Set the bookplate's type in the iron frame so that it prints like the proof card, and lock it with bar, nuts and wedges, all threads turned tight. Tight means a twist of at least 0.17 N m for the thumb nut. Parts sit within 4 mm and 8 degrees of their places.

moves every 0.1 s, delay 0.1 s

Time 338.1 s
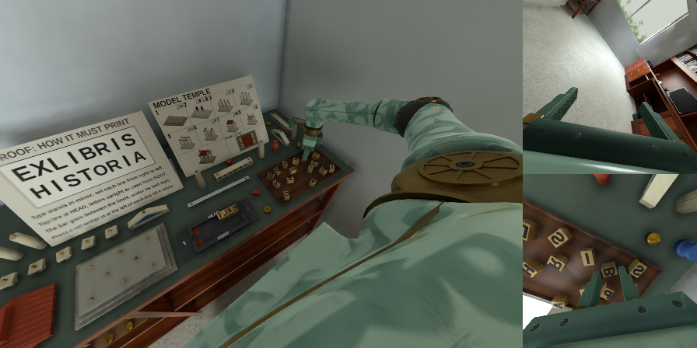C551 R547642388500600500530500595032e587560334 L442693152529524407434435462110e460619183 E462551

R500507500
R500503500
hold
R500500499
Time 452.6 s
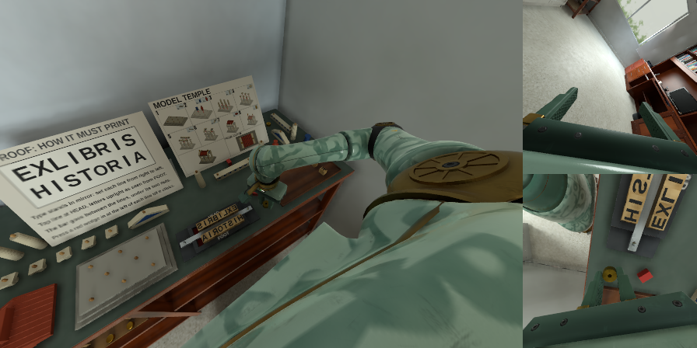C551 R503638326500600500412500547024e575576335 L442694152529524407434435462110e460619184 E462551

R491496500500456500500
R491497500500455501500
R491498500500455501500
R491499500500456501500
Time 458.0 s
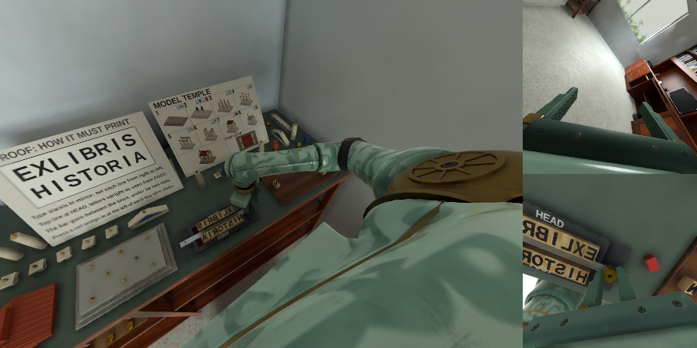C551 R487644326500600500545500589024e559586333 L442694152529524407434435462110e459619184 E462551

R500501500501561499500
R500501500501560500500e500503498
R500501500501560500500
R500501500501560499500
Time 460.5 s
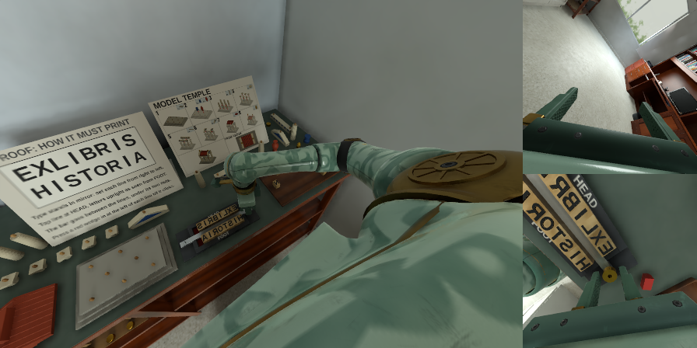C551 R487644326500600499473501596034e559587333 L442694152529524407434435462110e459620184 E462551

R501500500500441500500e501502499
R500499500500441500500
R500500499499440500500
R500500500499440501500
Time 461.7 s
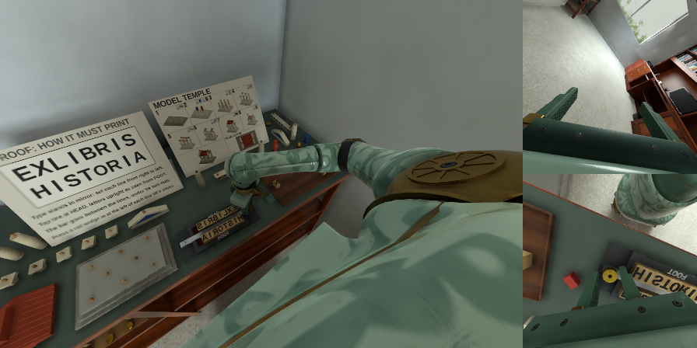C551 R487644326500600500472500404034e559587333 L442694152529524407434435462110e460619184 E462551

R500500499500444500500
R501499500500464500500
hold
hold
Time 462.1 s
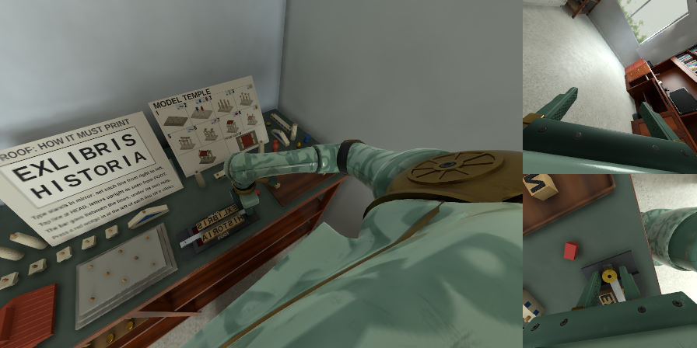C551 R487644326500600500543500410034e559587332 L442694152529524407434435462110e459619184 E462551

hold
R499500499500500500466
R499500499500504500500
R499500500500524500500
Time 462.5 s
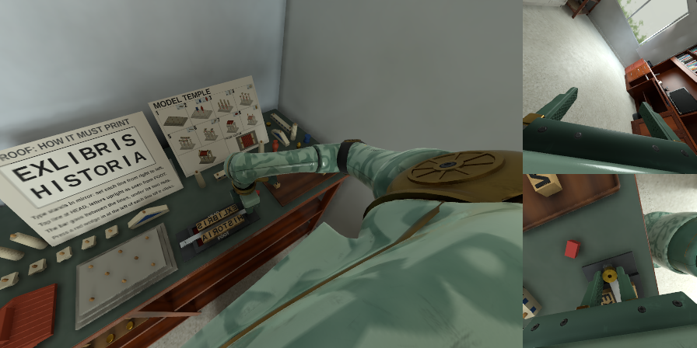C551 R487644326500600500544500410024e559587332 L442694152529524407434435462110e459619184 E462551

R499500500500545500500
R500500500500557500500
R500500500500561500500e501502499
R500500500501561500500
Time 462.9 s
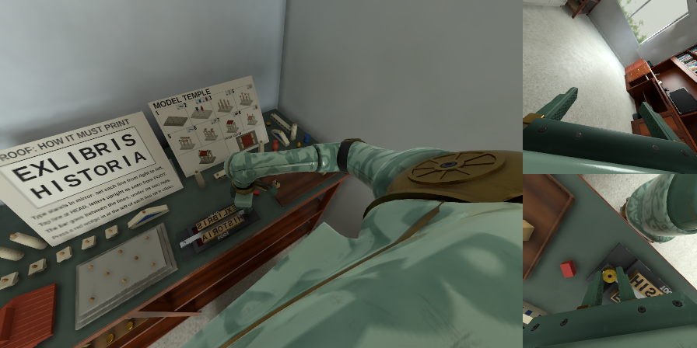C551 R487644326500600500482500402023e559587333 L442694152529524407434435462110e459619184 E462551

R500500500501560499500
R500500500500560499500
R500500500501560499500
R500500500501560499500
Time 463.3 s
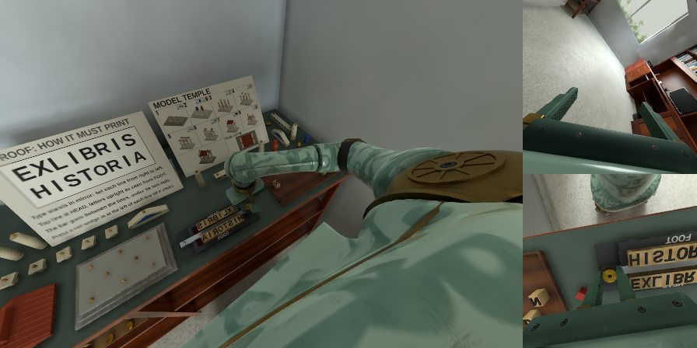C551 R487644326500600499414500450023e559587333 L442694152529524407434435462110e460619184 E462551

R500500500501560499500e499502499
R500500500501560499500
R500500500501560499500
R500500500500560499500
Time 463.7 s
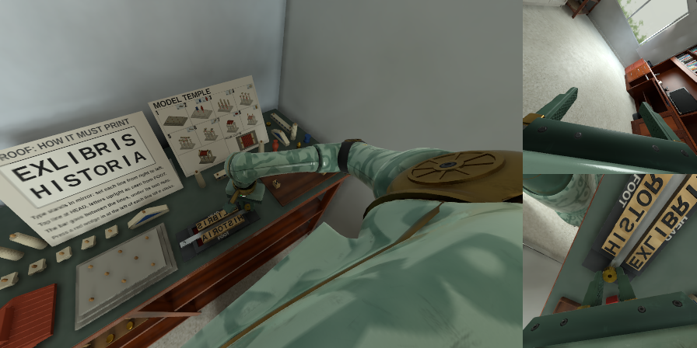C551 R487644326500600500406500533023e559587332 L442694152529524407434435462110e460619184 E462551

R500500500500560499500
R500500500500560499500
R500500500500560499500e499501499
R500499500500560499500
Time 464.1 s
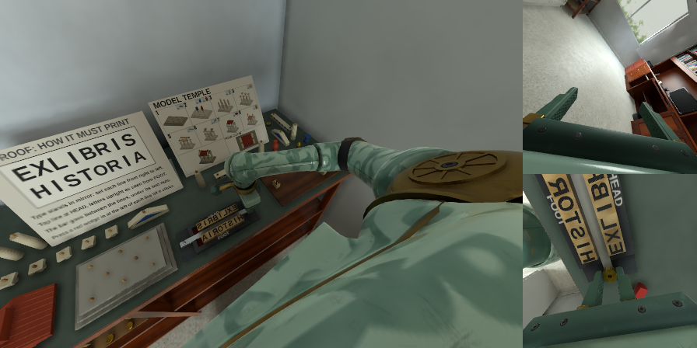C551 R487644326500600500463500593023e559586333 L442694152529524407434435462110e460619184 E462551

R500499500500560499500
R500499500500560500500
R500499500500559500500
R500499500501560499500e500502499
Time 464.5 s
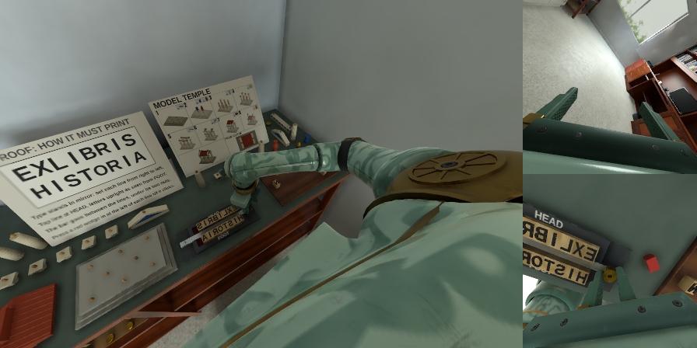C551 R487644326500600500546500589023e559586333 L442694152529524407434435462110e460619184 E462551

R500499500501560499500
R500499500501560499500
R500499500501560500500
R500499500501560500500
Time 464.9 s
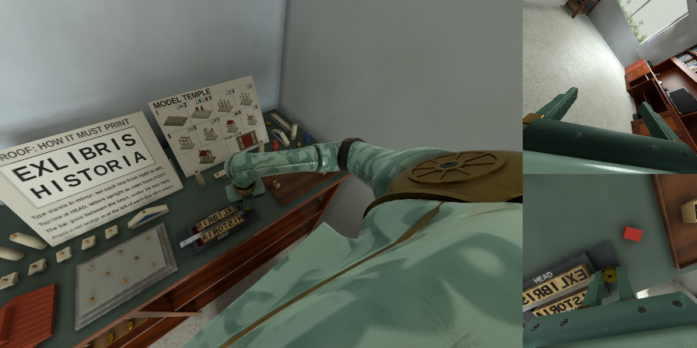C551 R487644326500600500597500523023e559586333 L442694152529524407434435462110e460619184 E462551

R500499500501556499500
R501499500500535499500
R501499500500514500500
hold
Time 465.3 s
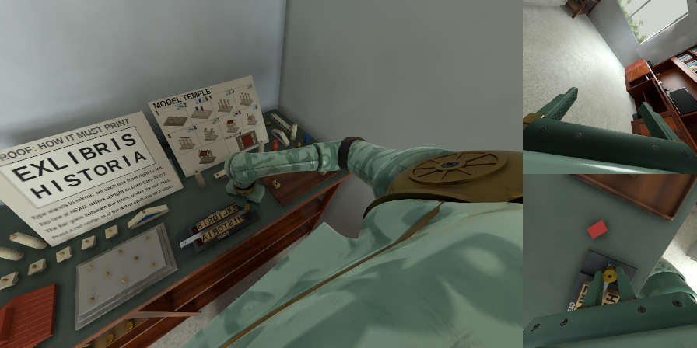C551 R487644326500600500592500461023e559586333 L442694152529524407434435462110e460619184 E462551

hold
R500499500500499499511
hold
R500500500500496500500
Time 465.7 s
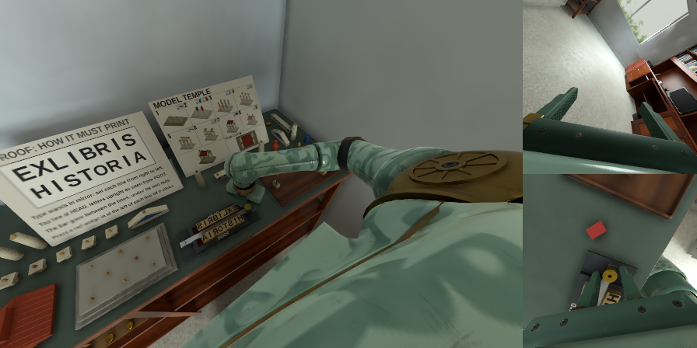C551 R487644326500600500592500460034e559586333 L442694152529524407434435462110e460619184 E462551

R501500500500476500500
R501500500500454500500e501503498
R500500500499443501500
R500500499499440501500
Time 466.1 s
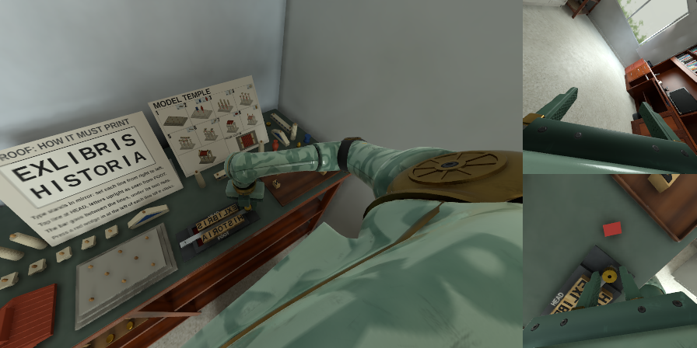C551 R488644326500600500600500502034e559586333 L442694152529524407434435462110e460619184 E462551

R500500499500441500500
R500500500500440500500
R500499500500440500500
R500499500499441500500e500502498
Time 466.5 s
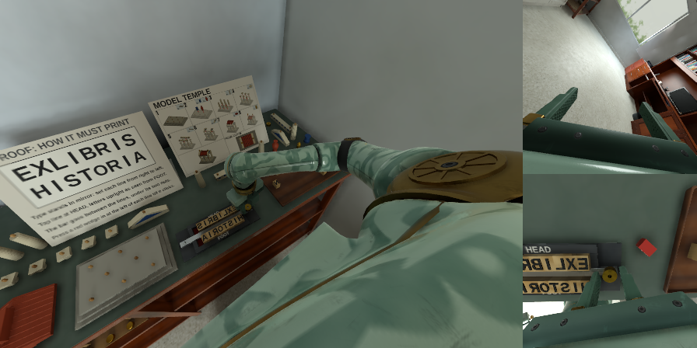C551 R487644326500600500564500577034e559586333 L442694152529524407434435462110e460619184 E462551

R500500500499440500500
R500500499499440501500
R500500499500441501500
R500500500500440501500
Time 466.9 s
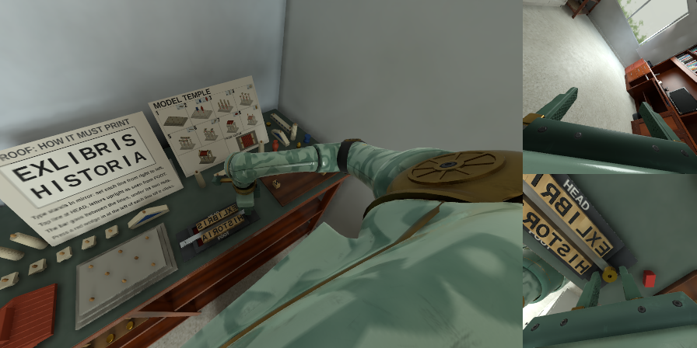C551 R487644326500600499483501599034e559587333 L442694152529524407434435462110e459619184 E462551

R500500500500440500500
R500500500500440500500
R500500500500440500500e500503499
R500499500500441501500
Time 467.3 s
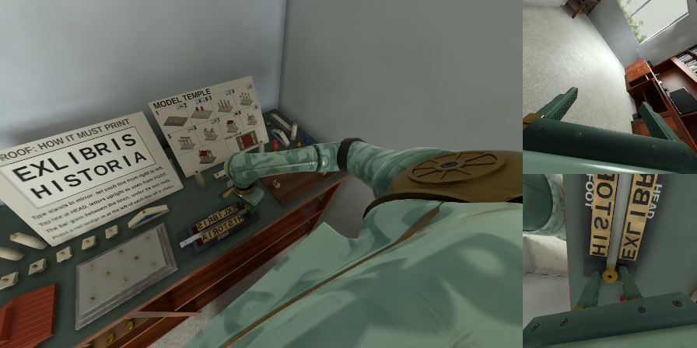C551 R487644326500600500414500552034e559586333 L442694152529524407434435462110e459619184 E462551

R500499499499441501500
R500499500499440500500
R500500500500440500500
R500500500500440501500
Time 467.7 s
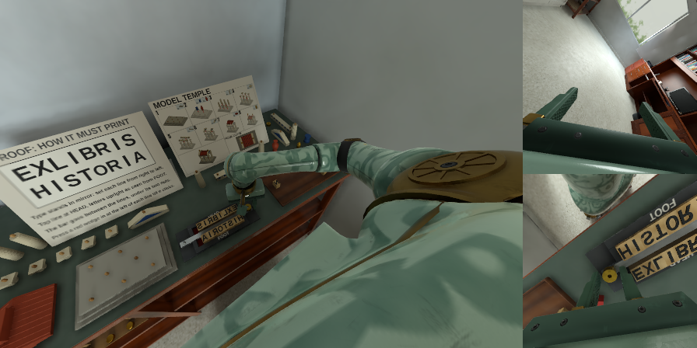C551 R487644326500600500405500469034e559587333 L442694152529524407434435462110e460619184 E462551

R500500500500440501500e501502498
R500500500499440500500
R500500499499441500500
R500500500500441501500
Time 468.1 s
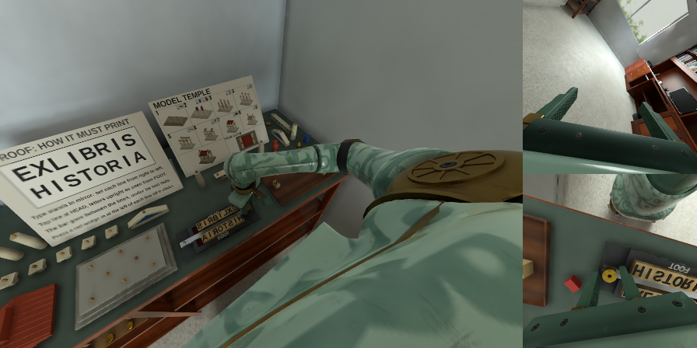C551 R487644326500600500461500408034e559587332 L442694152529524407434435462110e460619184 E462551

R500500500500440501500
R500500500500443500500e500502498
R500499499499463500500
hold
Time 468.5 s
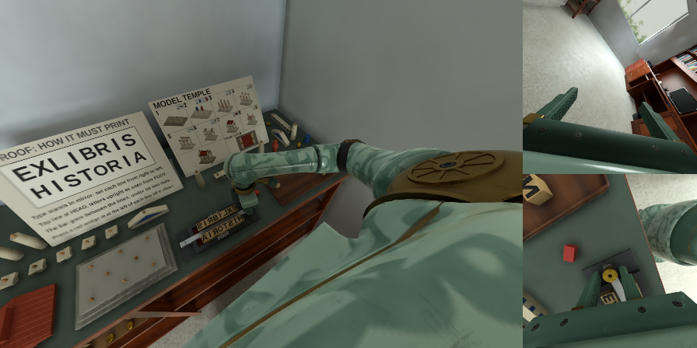C551 R487644326500600500540500408034e559587332 L442694152529524407434435462110e459620184 E462551

R500500500500498500500
R500500501
hold
R500499500500500500466
hold
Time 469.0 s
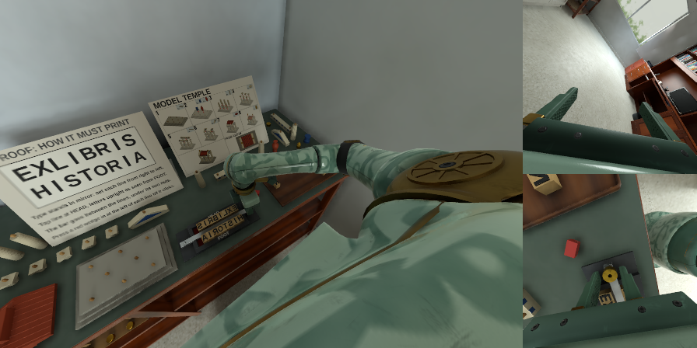C551 R487644326500600500545500411034e559587332 L442694152529524407434435462110e459619184 E462551

R501499500
hold
R501499501500504500500
R501499501500524500500
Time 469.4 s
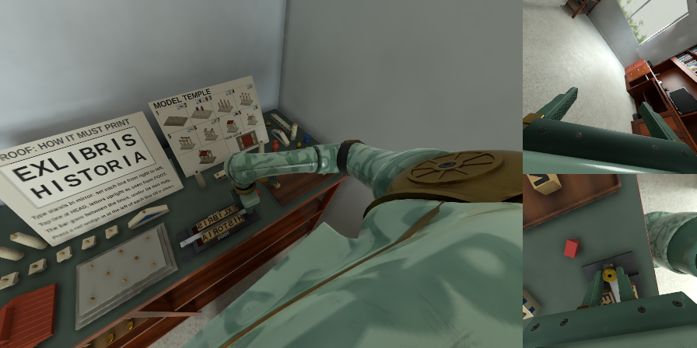C551 R487644326500600500544500410024e559587332 L442694152529524407434435462110e459619184 E462551

R501499501501546500500
R501499500501558499500
R501499500501561499500
R501499500501561499500
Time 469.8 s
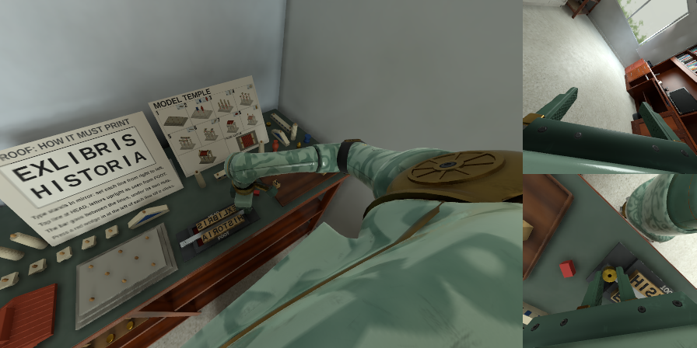C551 R487644326500600499482499402024e559587332 L442694152529524407434435462110e459619184 E462551

R501499500501560499500e500502499
R501499500501560499500
R501499499501559499500
R501499499501560499500
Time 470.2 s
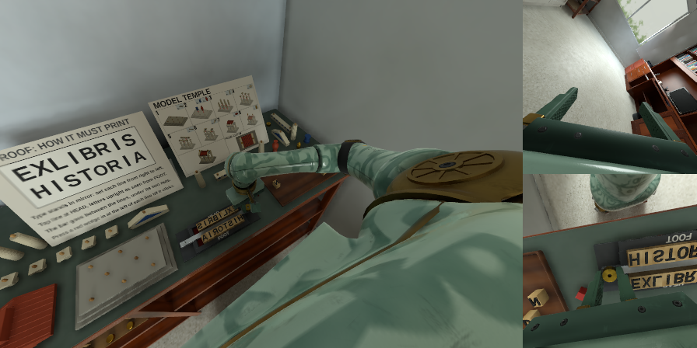C551 R487644326499600500413499450024e559587332 L442694152529524407434435462110e460619184 E462551

R501499499500560499500
R500499499500559499500
R500499499500559499500
R500499499500560499500e499502499
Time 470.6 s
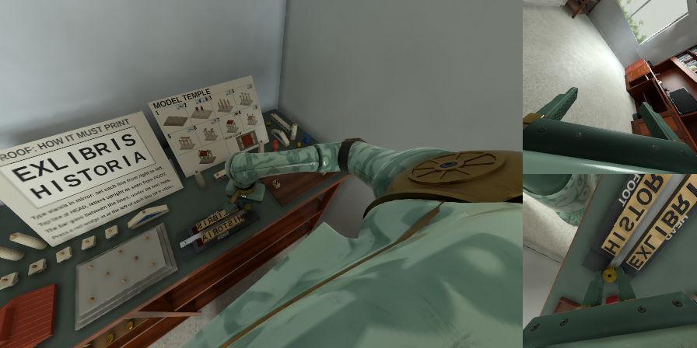C551 R487644326499600500405499532024e559587333 L442694152529524407434435462110e459619184 E462551

R500499499500560499500
R500499499500559499500
R499499499500560500500
R499499499500561500500
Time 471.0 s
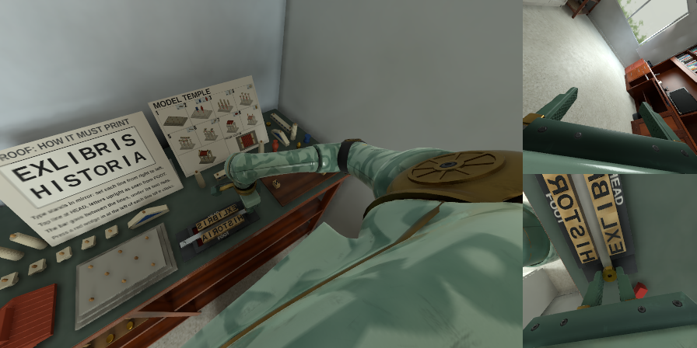C551 R488644326500600500462500593024e559587332 L442694152529524407434435462110e459619184 E462551

R499499500500561500500
R499499500500560500500
R499499500500560500500e500502499
R499499500501559500500
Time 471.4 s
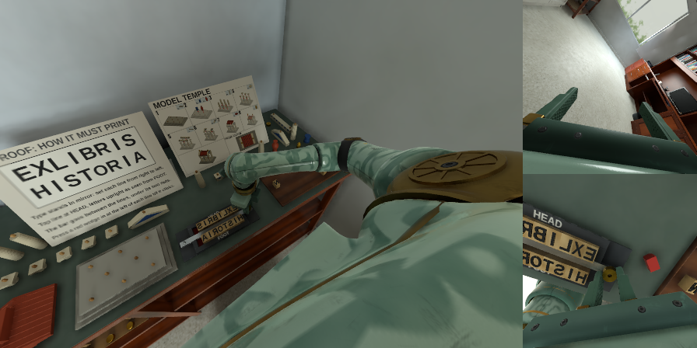C551 R488644326500600500546500589024e559586333 L442694152529524407434435462110e459619184 E462551

R500499501501560500500
R500499501501560499500
R500499501501560499500
R500499501501560499500
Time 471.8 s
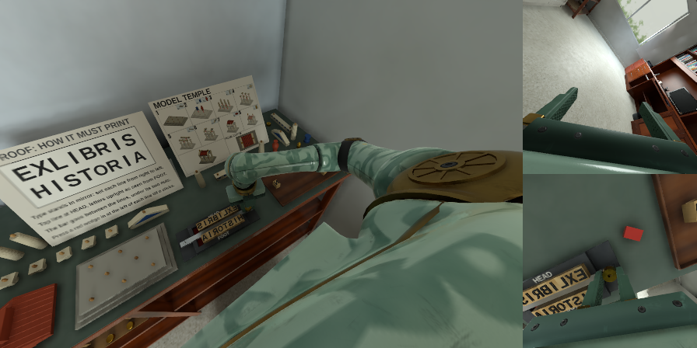C551 R488644325500600500597500523024e559586333 L442694152529524407434435462110e460619184 E462551

R500499501501556499500e500501499
R500499501500536499500
R501499501500514500500
hold
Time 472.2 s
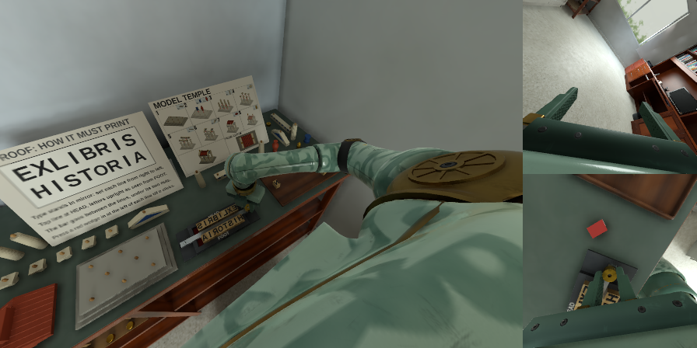C551 R487644326500600500592500461024e559587333 L442694152529524407434435462110e459619184 E462551

hold
R501499501501500499511
hold
hold
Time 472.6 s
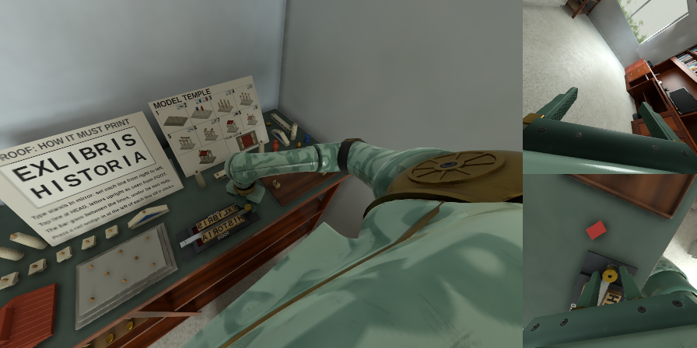C551 R487644326500600500591500459035e559587333 L442694152529524407434435462110e459619184 E462551

hold
R500500499499496500500
R500500500499476500500
R500499500500454501500
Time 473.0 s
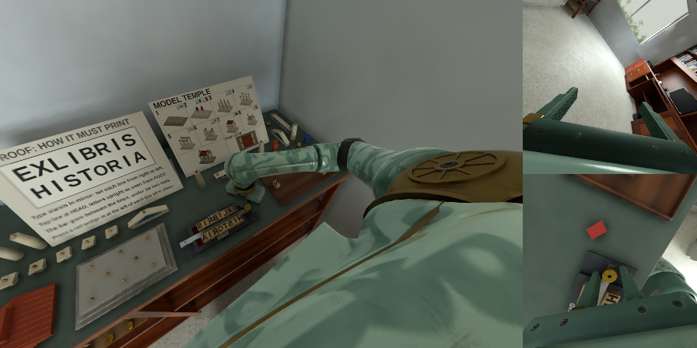C551 R487644326500600499594500465035e559587333 L442694152529524407434435462110e459619184 E462551

R500499500500443501500
R500500500500440500500
R500500500500440500500
R500500500499440500500e500503498
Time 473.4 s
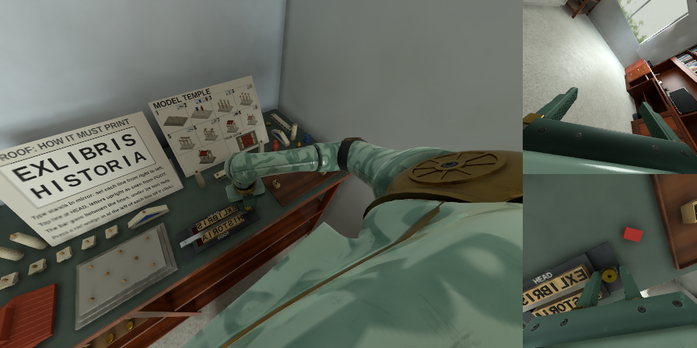C551 R487644326500600500590500543035e559586333 L442694152529524407434435462110e459619184 E462551

R500499500499440500500
R500500499500439500500
R500500499500440501500
R500500500499441501500
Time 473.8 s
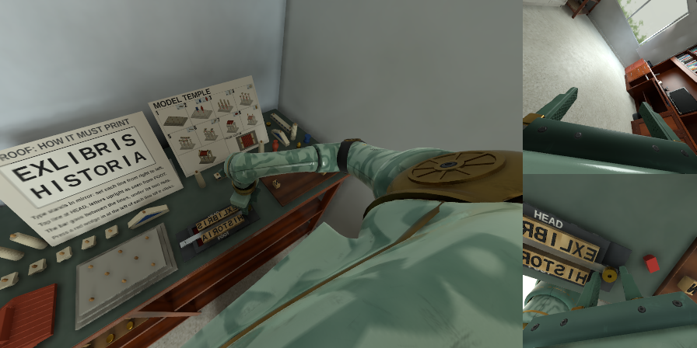C551 R487644326500600500525500597035e559587333 L442694152529524407434435462110e459619184 E462551

R500500500499441500500
R500500500500440500500
R500499500500440500500e500502499
R500499500500440501500
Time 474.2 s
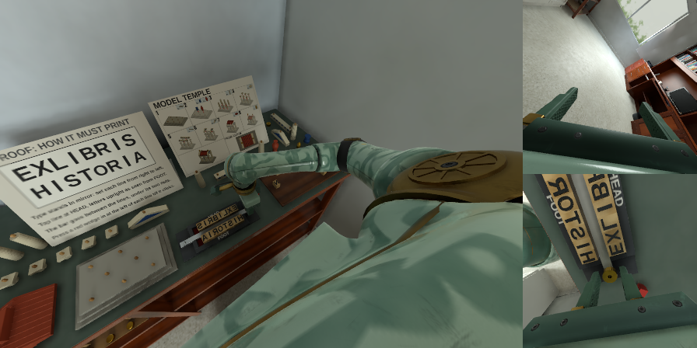C551 R487644326500600500444500583035e559586333 L442694152529524407434435462110e460619184 E462551

R500500500500440501500
R501500500500440501500
R500500500500440500500
R500500500500440500500
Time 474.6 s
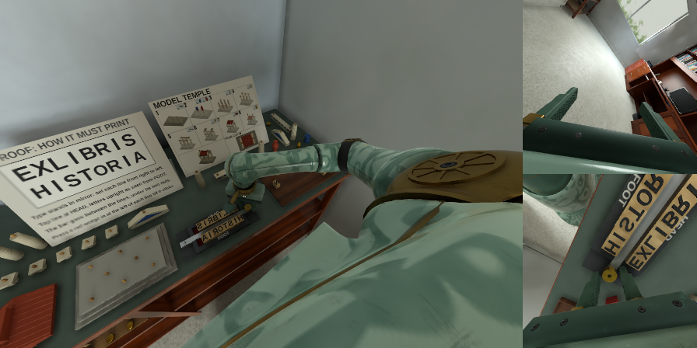C551 R487644326500600500401500512035e559587333 L442694152529524407434435462110e460619184 E462551

R500499500499440500500e500502498
R500499500499440500500
R500500499500440501500
R500500500500440501500
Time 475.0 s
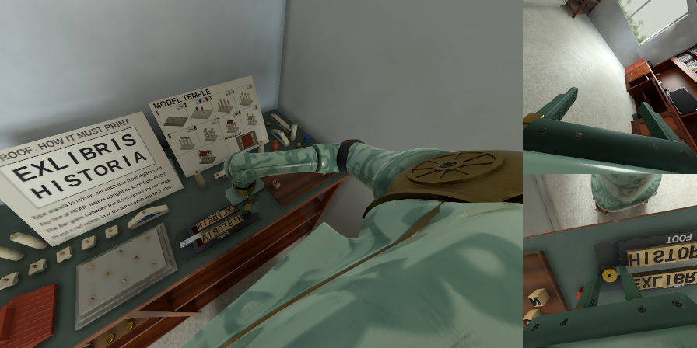C551 R487644326500600500426500432035e559587332 L442694152529524407434435462110e459619184 E462551

R501500500500440500500
R500499500499440500500
R500500499499440501500
R500500500499444501500e501503498
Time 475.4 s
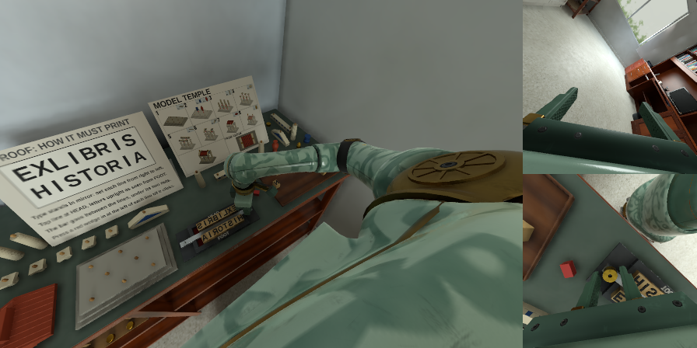C551 R487644326500600500504500400035e559587333 L442694152529524407434435462110e459619184 E462551

R500500500500464500500
hold
hold
hold
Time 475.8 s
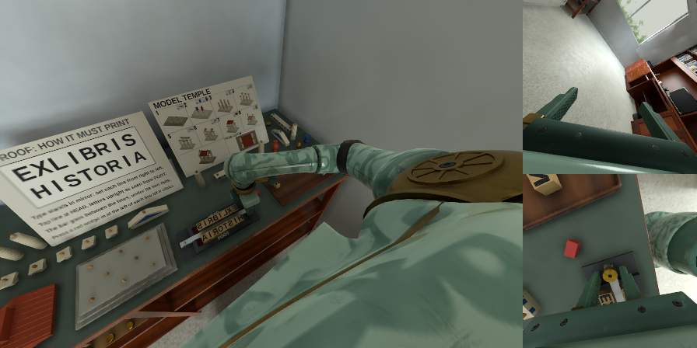C551 R487644326500600500545500410035e559587332 L442694152529524407434435462110e460619184 E462551

R501499500500500500466
hold
hold
hold
R500499500500513500500
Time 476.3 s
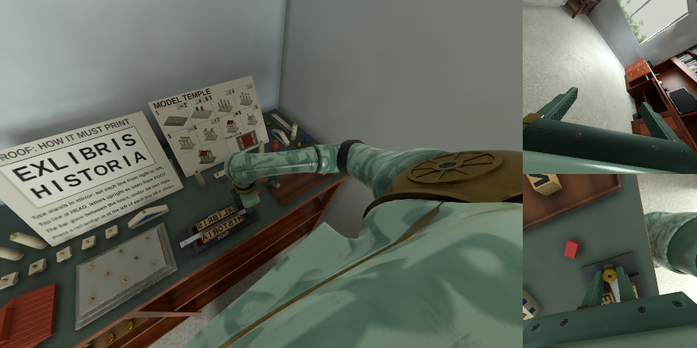C551 R487644326500600500545500411024e559587332 L442694152529524407434435462110e460619184 E462551

R500499500501536500500
R500499500501553500500
R500499500501559500500
R500499500501560500500
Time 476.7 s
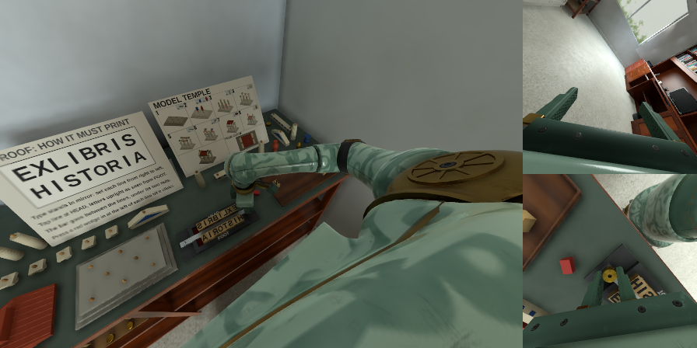C551 R487644326500600499492499400024e559587332 L442694152529524407434435462110e459619184 E462551

R500499500501559499500
R501499500501560499500e500502499
R500499500501560499500
R500499500501560499500
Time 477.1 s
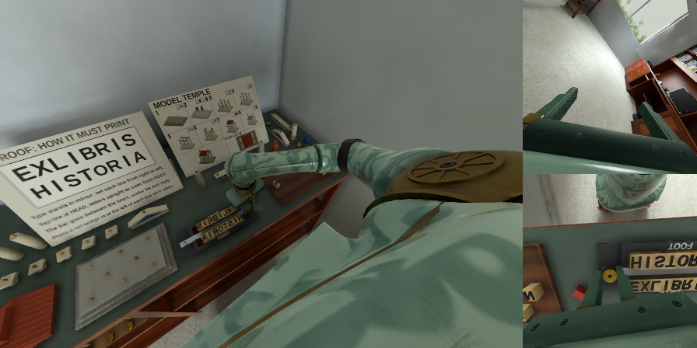C551 R487644326500600499419499441024e559587332 L442694152529524407434435462110e460619184 E462551

R500499500501559499500
R500499500501559499500
R500499499500560499500
R500499499500560499500e499501499
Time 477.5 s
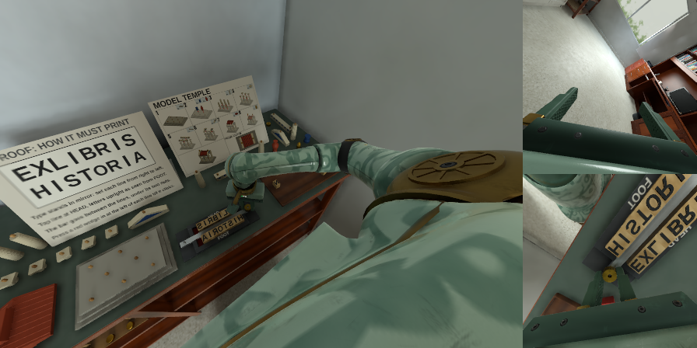C551 R487644326499600500402499522024e559587333 L442694152529524407434435462110e460619184 E462551

R500499499500561499500
R500499499500561499500
R500499500500560499500
R500499500500560499500
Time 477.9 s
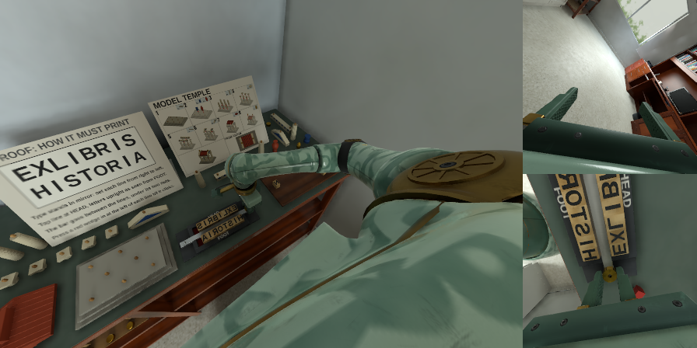C551 R487644326500600500453500588024e559587332 L442694152529524407434435462110e459619184 E462551

R500499500500560499500
R500499500500560500500e500502499
R500499500500560500500
R500499500500560500500
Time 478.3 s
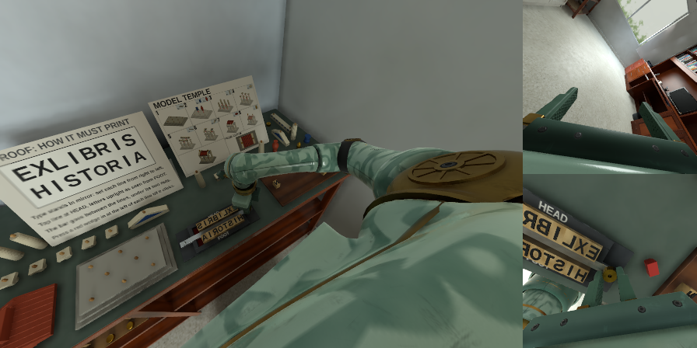C551 R487644326500600500536500593024e559587333 L442694152529524407434435462110e460619184 E462551

R500499500500560500500
R500499500500560499500
R500499500501560499500
R500499500501559499500e500501499
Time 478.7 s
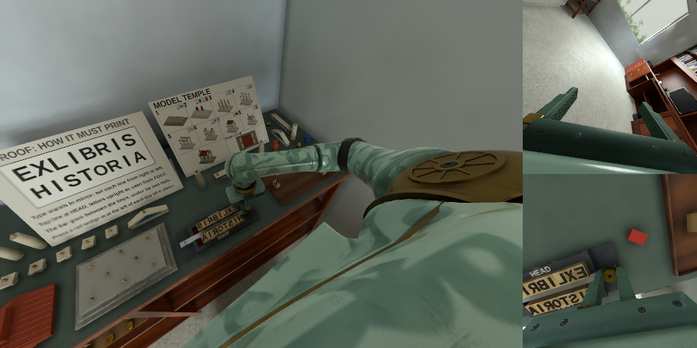C551 R487644326500600499594500533024e559586333 L442694152529524407434435462110e460619184 E462551

R501499500501560499500
R501499500500547499500
R501499500500524499500
hold
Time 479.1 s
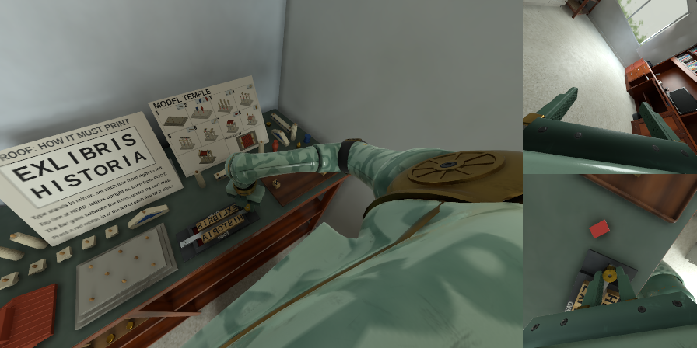C551 R487644326499600500593500462024e560587333 L442694152529524407434435462110e459619184 E462551

hold
hold
R501499500500500499510
hold
hold
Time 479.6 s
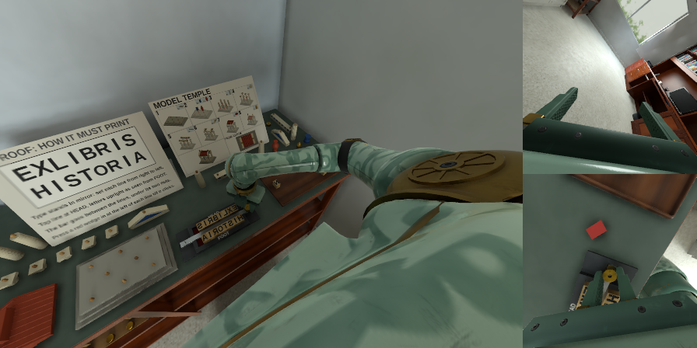C551 R487644326500600500592500460032e560587333 L442694152529524407434435462110e459619184 E462551

hold
R500500500500487500500
R500500500500465500500
R500500500500449501500
